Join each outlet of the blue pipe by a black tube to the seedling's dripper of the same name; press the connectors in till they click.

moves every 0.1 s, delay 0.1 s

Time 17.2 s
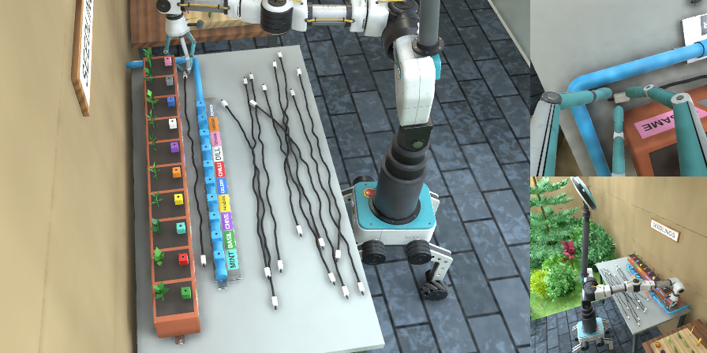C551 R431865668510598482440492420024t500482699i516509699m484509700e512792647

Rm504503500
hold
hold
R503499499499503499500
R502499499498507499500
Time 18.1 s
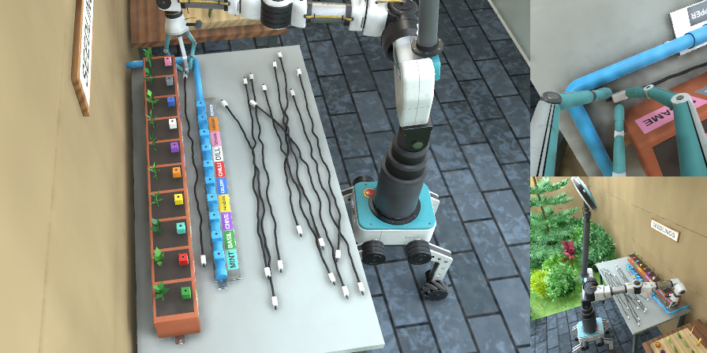C551 R431865667511597477432490427022t500482699i516509699m487509699e512792654

R503501497494512498500m499504501e507508538
R504503497496509499500m498504501e505509533
R504505497497505500500m497504501e502509516
R504507497m496504501e500508502
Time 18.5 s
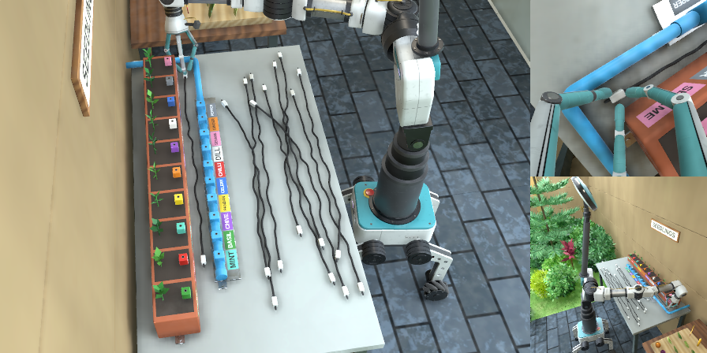C551 R430865667510595469421488439022t500482699i516509699m488509699e514794667

R505508496e499508500
R505507496m497503501e500509507
Re501507509
hold
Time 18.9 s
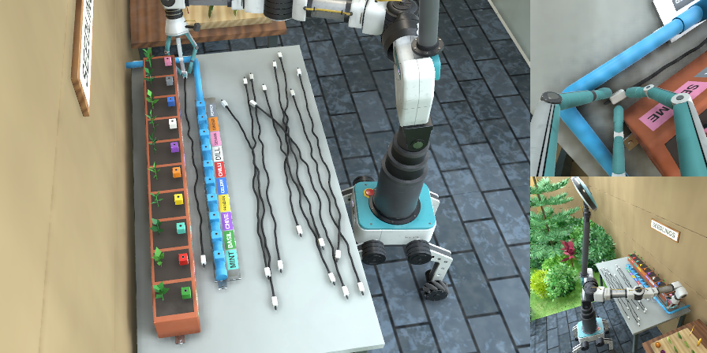C551 R430868666509594468420488441024t500482699i516509699m484509699e514796669

hold
hold
R506500496m499504501e502504511
R507500495t500502500i498499500m502501500e506505520
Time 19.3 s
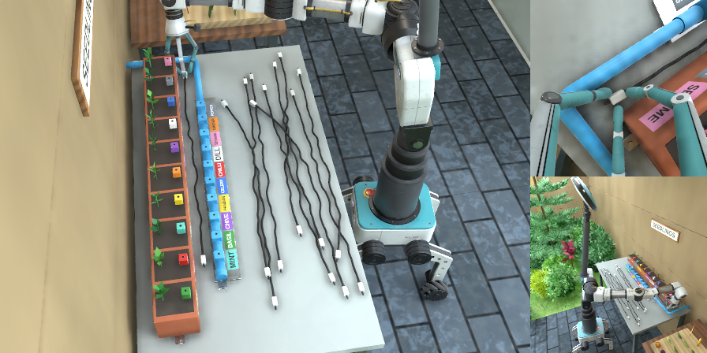C551 R429868666509594468420487441024t500482699i516509699m484508699e515796671

R508500495t500504500i496498500m504499500e504505519
Ri496498500m505499500e501503507
Rt500499500i500499500m501501500
Rt500507498i489493496m512495496
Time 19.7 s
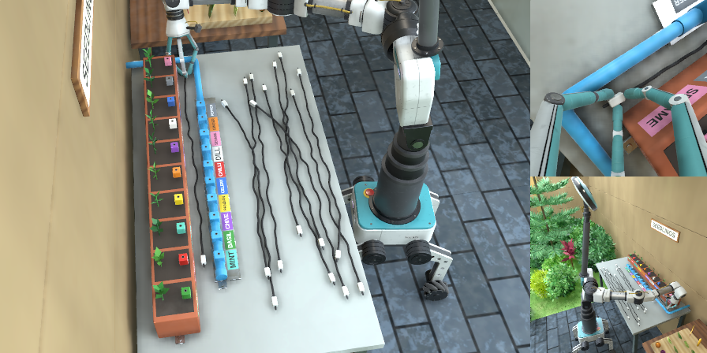C551 R430868665509594468420487441018t500485699i513508699m485506700e517798678

Rt500517494i478487490m523489490
Rt500522491i471483486m530485486
Ri475485488m529485486
Ri479488490m529484485
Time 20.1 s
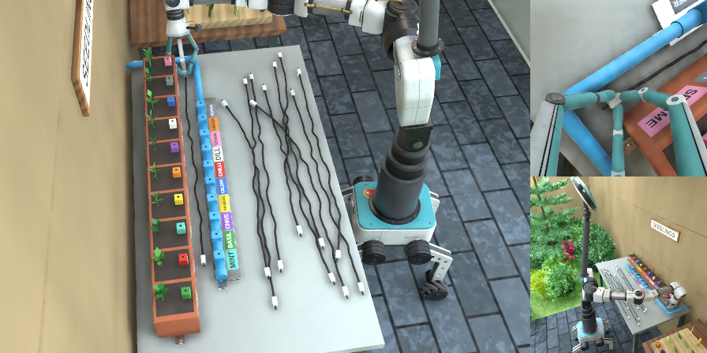C551 R430868665509594468420487441010t500489697i507505697m488506699e517798678

Rm529483485
Rm528483485
R504498498m527483486
R504494498
R504487499
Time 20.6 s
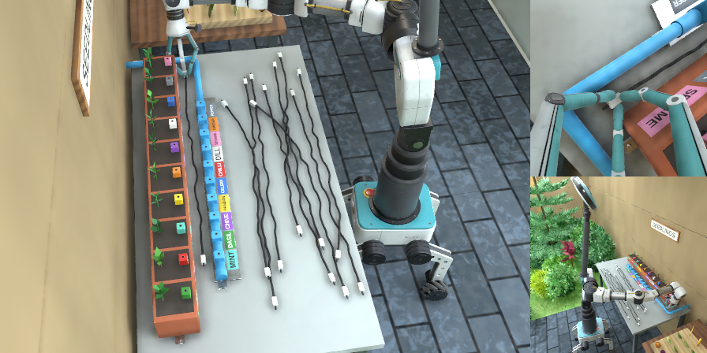C551 R430868665509594467420487441009t500489697i507505697m488506698e517798678

R504481500m528481485
R504484500
hold
R504496499t500516494i483491493m523482488
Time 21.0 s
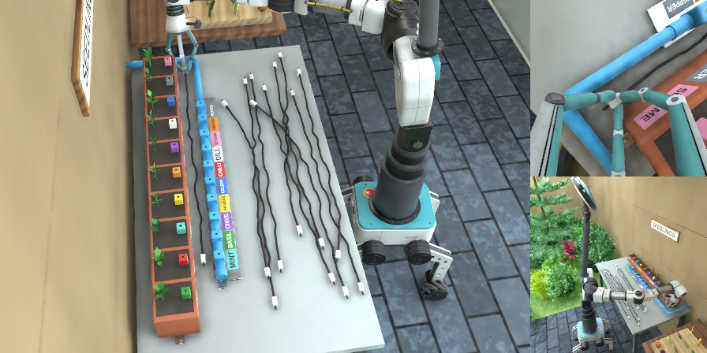C551 R431863666509594468420487441009t500489697i507505697m488506698e517796679

Rt500511496i488494496m518485491
Rm518484491
Ri488495495
hold
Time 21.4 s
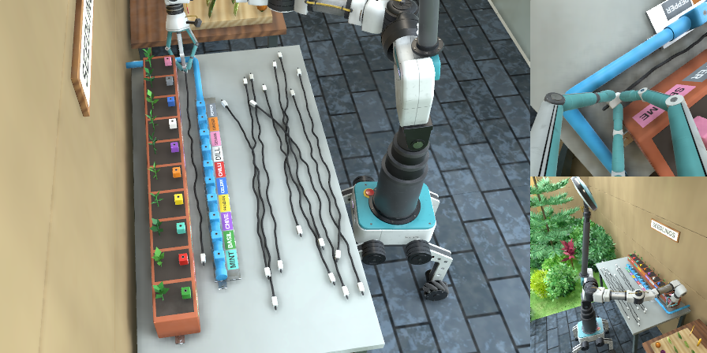C551 R431863666509594468420487441010t500488697i507504697m488506698e517795679

hold
Rt499513495i488495495m519484490
hold
Rt499514495i486494495m521483489
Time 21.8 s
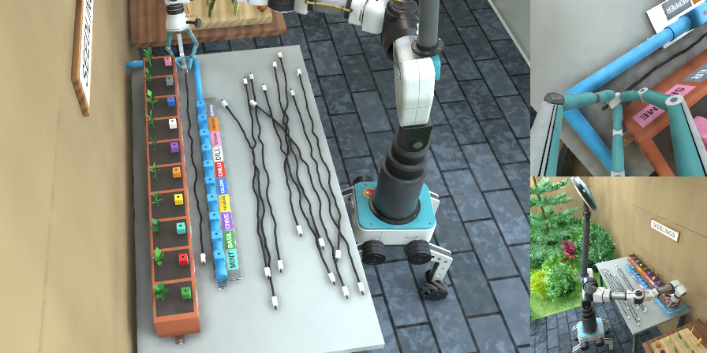C551 R431863666509594468420487441010t500488697i507505697m488505698e517795679

R504497498t499515495i486494494m521482488
R504493499500500501500t499515495m522482488
R505486499500500502500t499516494i486493493
R507480500500500504500t499516494i485493493m524481487
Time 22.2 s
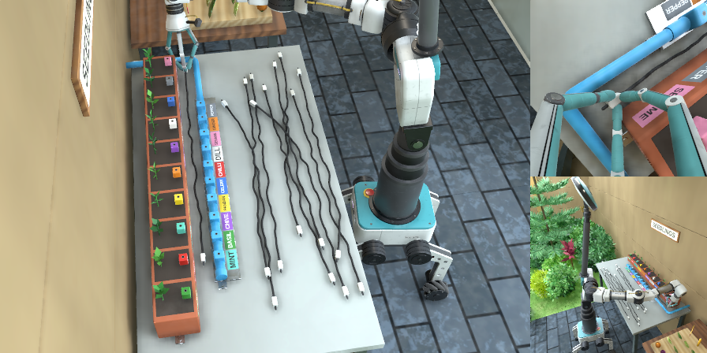C551 R431863666509594468420487441010t500488697i506505697m487505698e518795680

R509472500499500506500t499517494
R509466501499500507500t499517493i485492493m525481486
R510460499498500508500t499518493m526480485
R510457495498500508500t499518493i484492493m527480485e518487528
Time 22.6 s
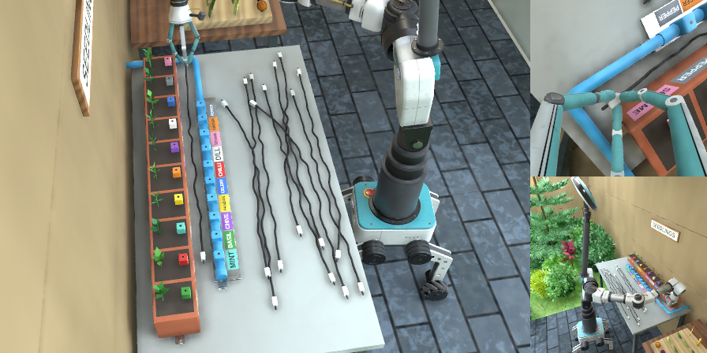C551 R432854666503595467421482441009t500488697i506505697m487505698e523794692

R512453490498500509500t499518493m527479484
R514450485498499510500t499519493i483491492
R516447477498499511500t499519493m528479484
R518444471498499512500t499520492m527479484
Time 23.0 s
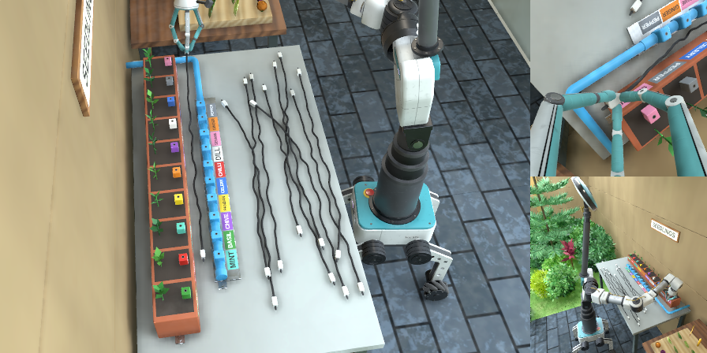C551 R435838664493594466424472441009t500489697i506505697m487505698e530789703

R519442466498499513500e515486517
R519441463498498513500e514485513
R519443460497498513500t499519493i484490493e510485509
R519444458497498512500e506486504
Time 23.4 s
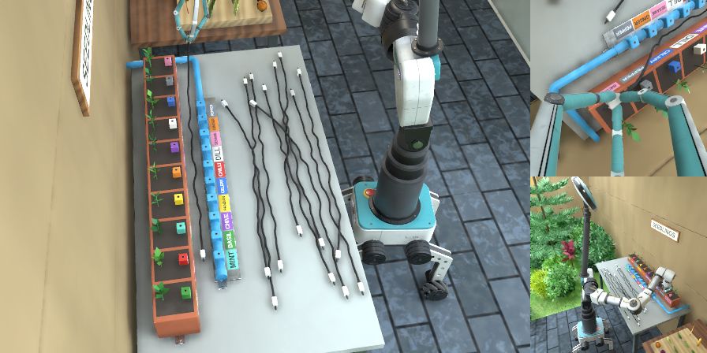C551 R440818653479591464430460441009t500489697i506505697m487505698e536784710

R518445456497497512500e504486501
R517446454498497511500t499519493i485491492m528479484
R516448452498497510500t499519493
R515450450497497510500t499519493
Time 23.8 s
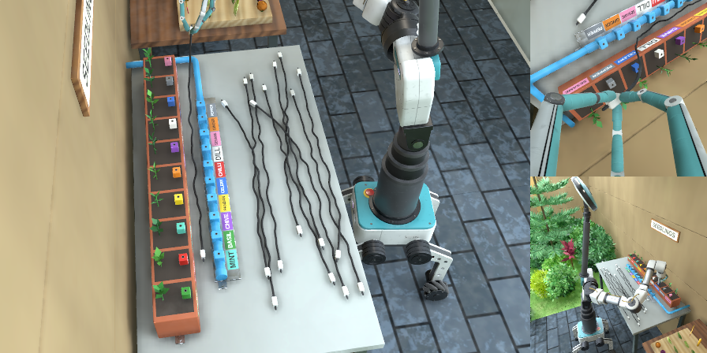C551 R445798638466585460439448440009t500489697i505505698m487505698e538778711

R515451449497496510500t499519493i486491493
R515451449497496510500t499519493
R515451449498496509500t498519493e492478481
R514451448498496509500t498519493
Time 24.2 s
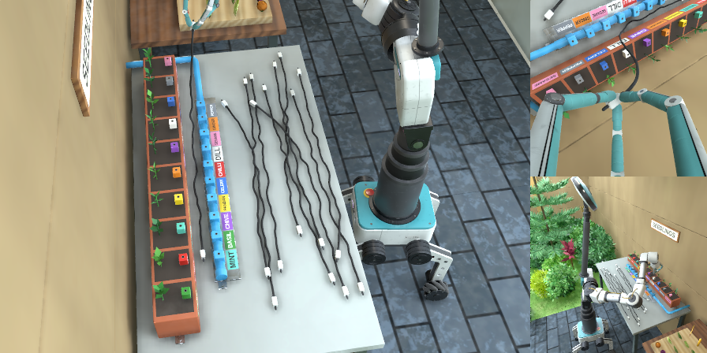C551 R449782622459580457447441440009t500489697i506505698m487505698e535772705

R515451448497496510500t498519493
R515452448497496510500t498519493i487492493
R514452449497497510500t498519493
R514452448497497511500t498519493m528478483e493478473
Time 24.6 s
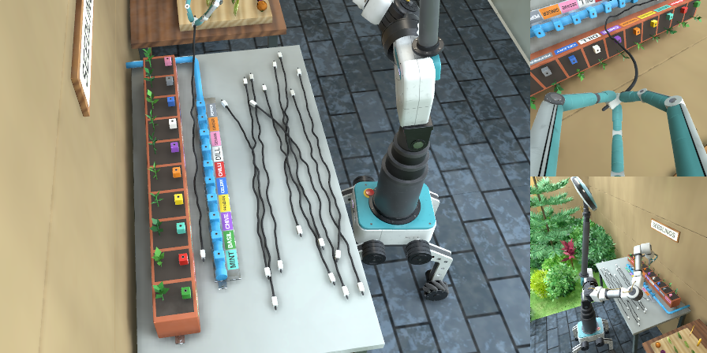C551 R454763602451573452458432439009t500489697i506505698m487505698e532764697

R513453447496497511500t498519493e495479474
R513453447496496512500t498519493e496479473
R513454447496496512500t498519494i487492494e496481472
R513454447496496512500t498518494e496482470
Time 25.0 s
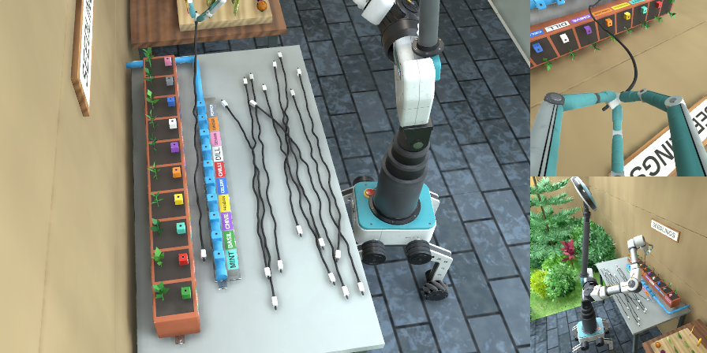C551 R458745583444564447470425441009t500489697i506505697m487505698e530755686

R513454447495496512500t498519493e497483470
R513454447495496512500t498519493m529478483e498483468
R512455447495496512500t498519493e499483467
R512455447495496512500t498519493m528477483e500483465
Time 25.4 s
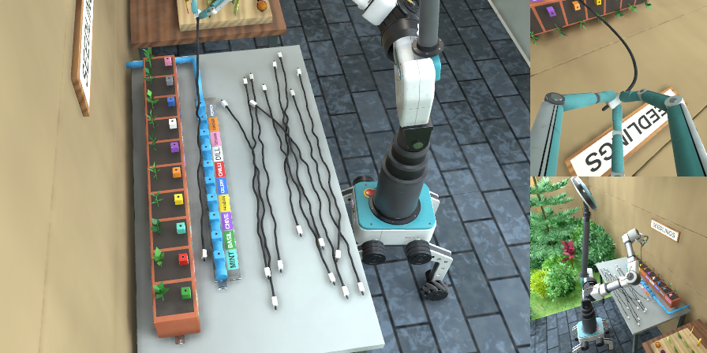C551 R462729565439553442484419443009t500489697i506505698m487505698e529747674

R512458448495497511500t498519493e501484465
R511461450496497511500t498519493e502486465
R510466453496497509500t498519493e503487466
R509470455497497508500t498519493
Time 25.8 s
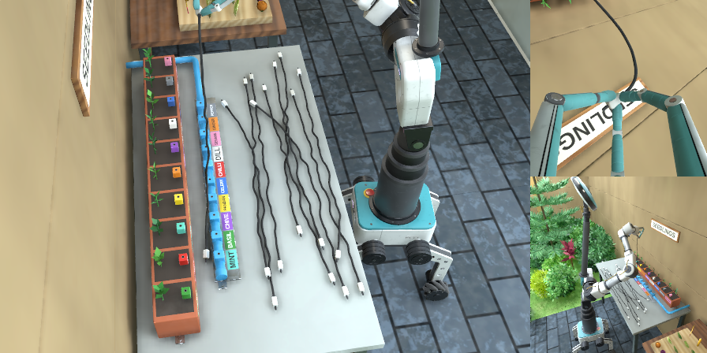C551 R465715548436543437495415447009t500489697i506505698m487505698e530740661

R508474459497498507500t498519493i488493494
R507477461497498506500t498519493
R506481467497499505500t498519493
R505485472498499504500t498519493
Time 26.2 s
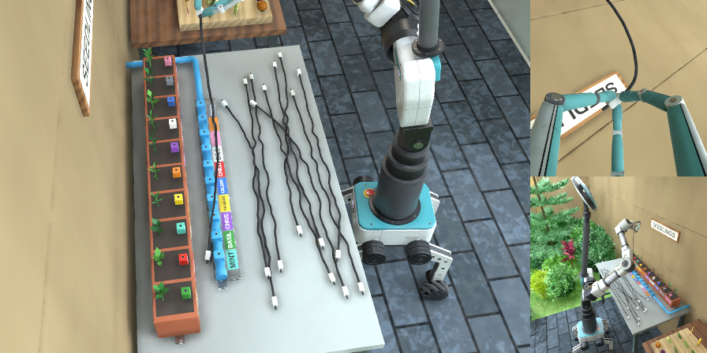C551 R468703531434534433506414450009t500489697i506505698m487505698e532736648

R504488479t498519493m528476483
R504492485499499502500t498519493
R503495491t498519493
Rt498519493m527476483
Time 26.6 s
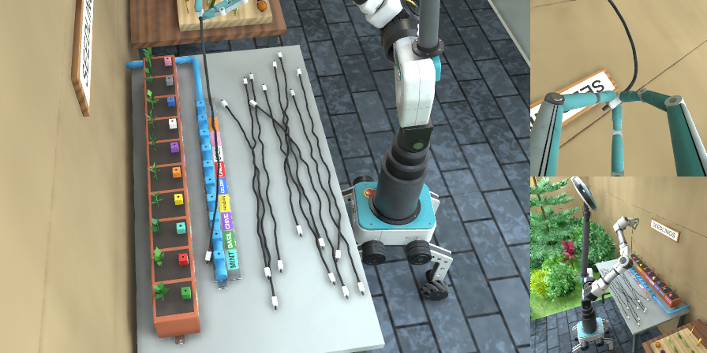C551 R469698523433531432509413452009t500489697i506505698m487505698e534734641

Rt498519493
Rt498519493
Rt498518493
Rt498518493
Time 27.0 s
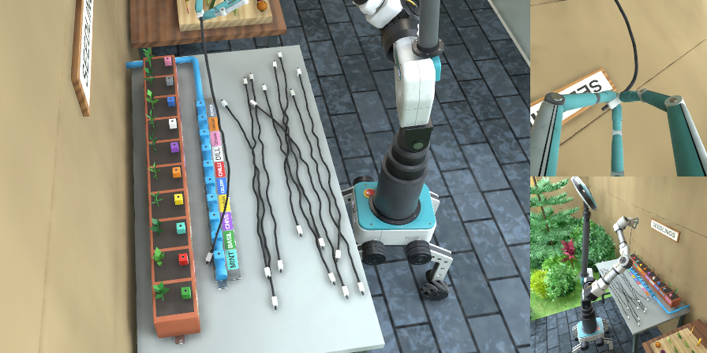C551 R469698522434530432510413452009t500489697i506505697m487504698e534734640

Rt498519493
R501500498t498519493
Rt498519493
R501501498t498518493
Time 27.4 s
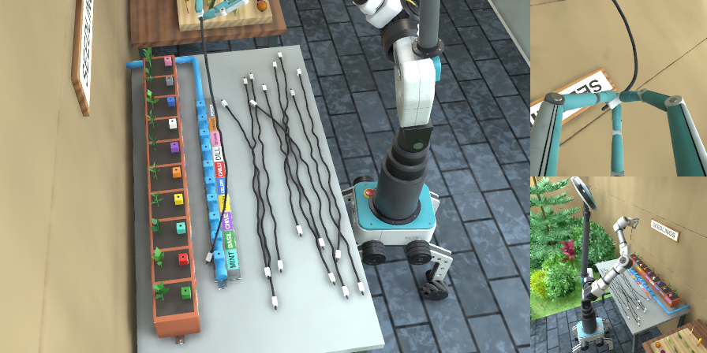C551 R469698522434530431510413452009t500489697i506505697m487504698e533734640

Rt498518493
Rt498519493
Rt498519493
Rt498519493
R502498499t498518493
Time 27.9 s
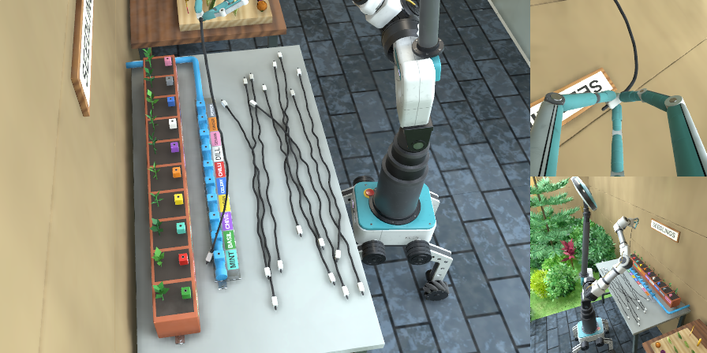C551 R469698522434530431510413452009t500489697i506505697m487504698e533735640

R504492499500500501500t498518493e498501496
R505484498t498519493e497499491
R506476498t498519493e497495486
R506470498t498519493e500489484
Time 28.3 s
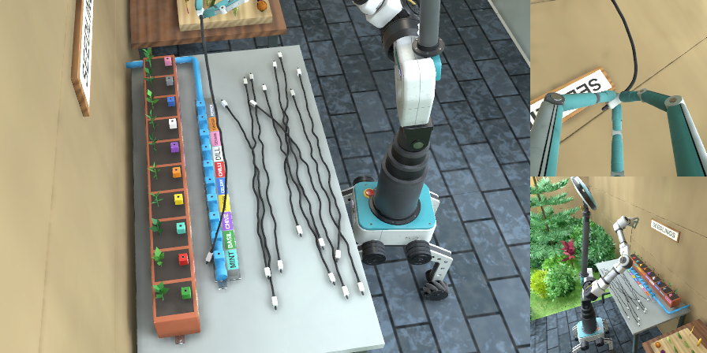C551 R469696522434530431510413452009t500489697i506504697m487504698e533734639

R504466498t498518493e503485483
R501469499t498518493e504483486
R500473498t498519493e504483489
R500476498t498519493m528476482e503484492
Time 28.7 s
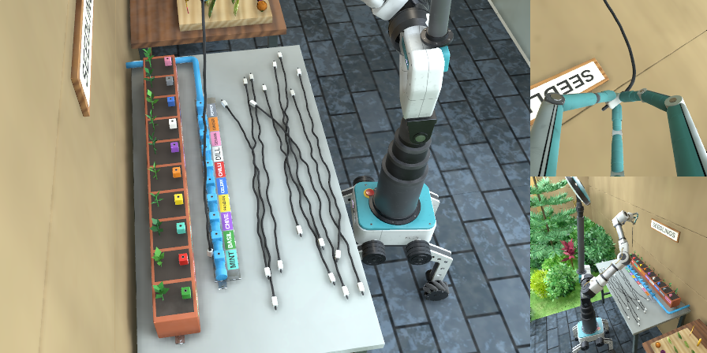C551 R470684522433530431511413452009t500489697i506504697m487504698e534729633

R500474499t498518493e503482491
R500474499t498518493i488494495m527477483e503482491
R501474499t498518493e503482492
R500476498t498519493e502483492
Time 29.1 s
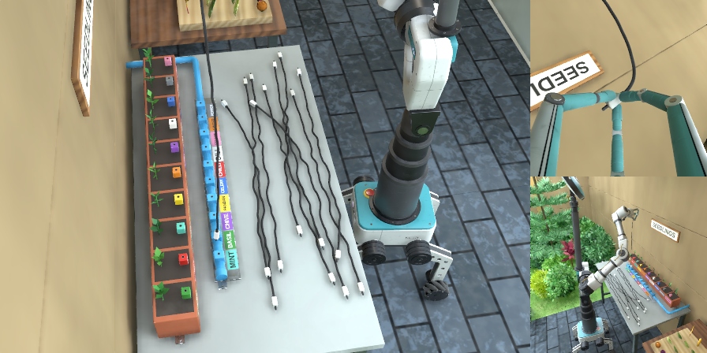C551 R470675522434530431511413452009t500489697i506504697m487504698e536722630

R499476498t498519493e502482491
R499476499t498519493e502483490
R499479498t498518493e501486490
R499485499t498518493e497491492
